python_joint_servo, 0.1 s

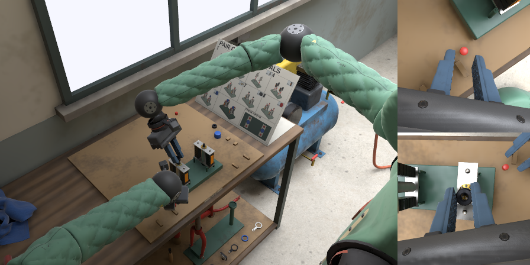R joints 93 26 -106 90 113 -92 -130, 741 -51 153, -45 -9 -89, -19 98 0, 19. L joints 89 40 -113 119 -124 48 -137, 678 40 62, 30 -35 -89, -76 -65 0, 24. Torso joints 633. Camera 86 550 1050, 51 -55 -66, -74 -67 -1
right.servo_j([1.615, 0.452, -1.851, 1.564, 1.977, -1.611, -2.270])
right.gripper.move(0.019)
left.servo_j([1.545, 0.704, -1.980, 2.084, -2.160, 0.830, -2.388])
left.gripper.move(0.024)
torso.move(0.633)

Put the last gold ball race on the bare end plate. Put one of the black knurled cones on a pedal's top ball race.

right.servo_j([1.608, 0.451, -1.852, 1.562, 1.971, -1.606, -2.271])
right.gripper.move(0.000)
left.servo_j([1.545, 0.704, -1.980, 2.083, -2.160, 0.828, -2.388])
